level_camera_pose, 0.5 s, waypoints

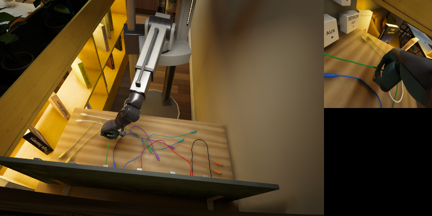R -204 830 374, -4 97 -23, -99 0 15, 0, tips 17 40 105, 20 52 103, 6 36 87, -9 31 79, -18 32 70. Base. Camera 899, 8 81 58, 100 -9 0
R449708344496597477401500515000t500500500i500500500m500500500r500500500l500500500 B500500500

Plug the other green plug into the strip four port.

R447696358496599484403500524001t501508494i502492494m500497492r500498493l501499493
